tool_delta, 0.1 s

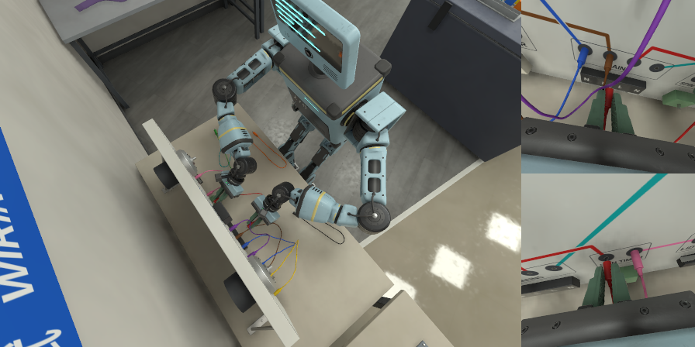R -191 983 280, -60 67 -44, -60 -1 80, 12. L -47 987 174, -60 67 -44, -60 -1 80, 11. Base. Camera 1133, -1 93 37, 100 1 0

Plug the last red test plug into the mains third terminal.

R508499507500500500488 L500500500500500500489
